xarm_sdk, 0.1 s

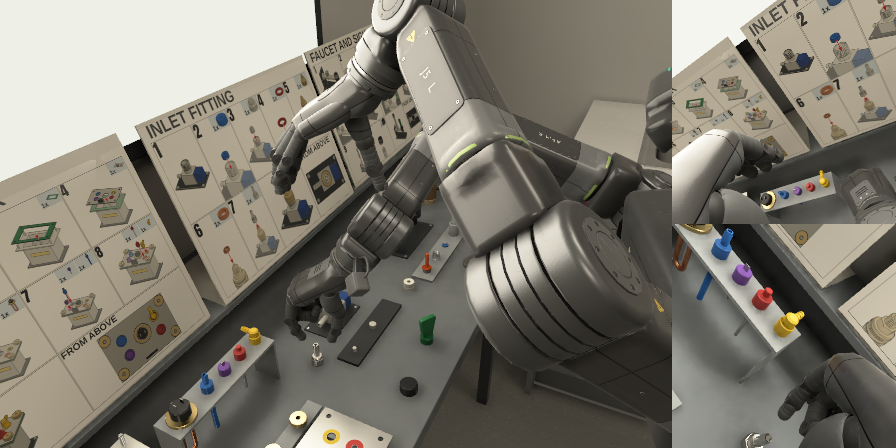R 553 38 61, 0 0 -100, 100 6 0, 19, tips 15 23 124, 15 71 125, 6 43 74, -10 40 66, -21 39 59. L 500 67 350, 0 0 -100, -100 0 0, 96, tips 15 12 123, 21 -106 124, 4 -106 125, -13 -107 122, -28 -104 102. Base. Camera 340 647 638, 23 -83 -51, -97 -23 -6
right.set_servo_cartesian([553.4, 37.5, 60.6, -179.9, 0.1, 93.4])
right.set_gripper_position(170)
right.move_thumb(14.7, 22.8, 123.9)
right.move_index(15.2, 70.9, 125.0)
right.move_middle(5.9, 43.1, 73.9)
right.move_ring(-10.0, 40.1, 66.4)
right.move_little(-21.4, 39.3, 59.2)
left.set_servo_cartesian([499.8, 67.3, 350.0, 179.8, -0.1, -89.9])
left.set_gripper_position(850)
left.move_thumb(15.1, 12.0, 123.1)
left.move_index(21.1, -105.6, 124.2)
left.move_middle(4.0, -106.2, 125.3)
left.move_ring(-12.5, -106.9, 121.5)
left.move_little(-28.1, -104.4, 102.2)
base.move(0.0, 0.0, 0.0)

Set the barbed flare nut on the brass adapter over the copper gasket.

right.set_servo_cartesian([555.0, 38.7, 58.4, -179.8, 0.1, 89.9])
right.move_thumb(14.6, 22.7, 123.9)
right.move_index(15.0, 71.0, 125.0)
right.move_middle(5.8, 43.2, 74.0)
right.move_ring(-10.0, 40.1, 66.6)
right.move_little(-21.2, 39.2, 59.1)
left.set_servo_cartesian([500.0, 67.2, 349.8, 179.8, -0.1, -89.9])
